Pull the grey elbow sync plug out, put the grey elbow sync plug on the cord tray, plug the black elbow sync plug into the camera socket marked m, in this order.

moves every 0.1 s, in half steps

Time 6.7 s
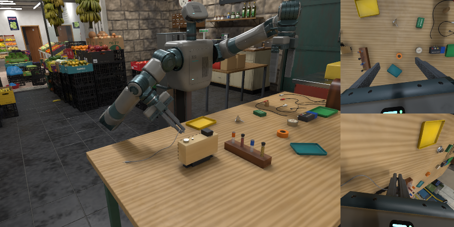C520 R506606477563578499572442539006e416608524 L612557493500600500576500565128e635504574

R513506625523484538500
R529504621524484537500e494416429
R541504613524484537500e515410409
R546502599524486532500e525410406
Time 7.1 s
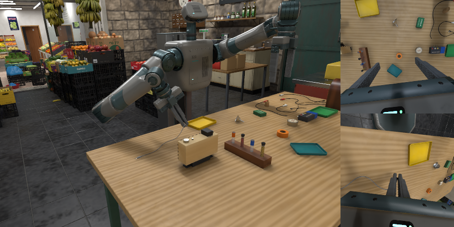C520 R511607496545588514579453539006e413593514 L612557493500600500576500565128e635504574

R542502585521488527500e532414413
R537500573519490524500e539432422
R535500570518492522500e548448429
R534498568515492521500
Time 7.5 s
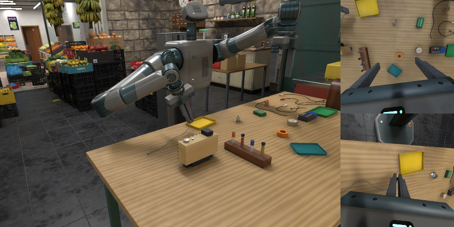C520 R518608508531592526583461539006e419581501 L612557493500600500576500565128e635504574

R535498565515492521500
R540498569516490523500
R547498581519488528500e642546437
R554498593521486531500e653524433
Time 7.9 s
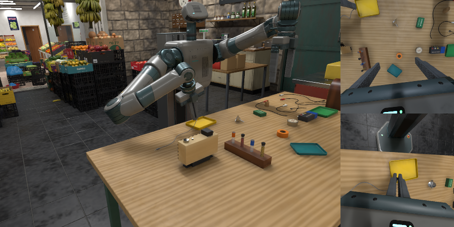C520 R524608519517592536586469540006e436585491 L612557493500600500576500565128e635504574

R559496602523486535500e655500432
R551496588520488530500e631484446
R534496559514492519500e583486466
R513496529
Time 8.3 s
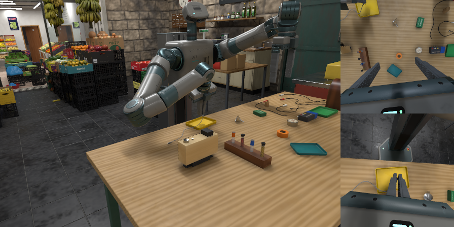C520 R532608532499589546588478543006e458584481 L613557493500600500576500565128e635503574

hold
hold
hold
hold
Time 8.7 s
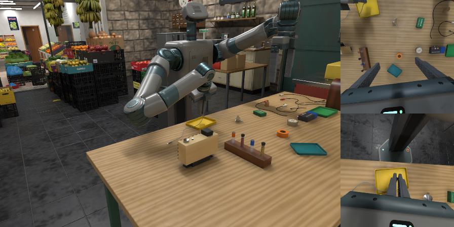C520 R532608532499588547588478543006e459584480 L612557493500600500576500565128e635504574

hold
R502498503
R502500503
hold
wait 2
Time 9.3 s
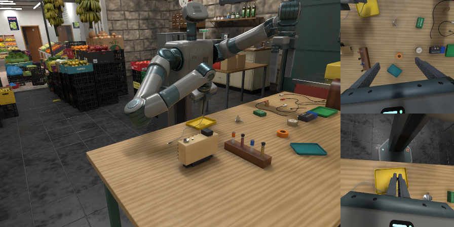C520 R533608532499588547588478543006e459584480 L612557493500600500576500565128e635504575

R499524505e482492501 L526516538497488499460
R497548507e471496506 L552532574497478499460
R495558508 L576546602495468499460
R496548509500500500514 L582550612495466499460
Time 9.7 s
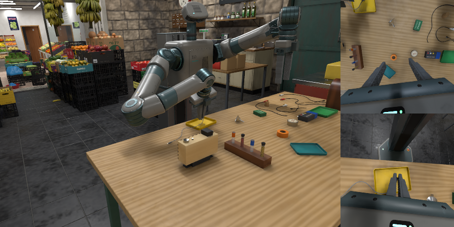C520 R532615533499588547588478543006e456583481 L621562504501600498567501574069e645504583

R497530507 L582552612497464499460
L576550606497466499460
L554536577498474501469e556512574
L530520545500486500500e528506539
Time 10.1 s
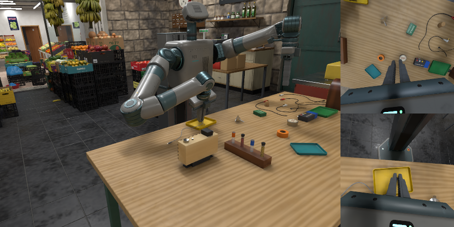C520 R532618534499588547587478543017e454585482 L632570519502600496553502585012e660507600

hold
hold
hold
hold
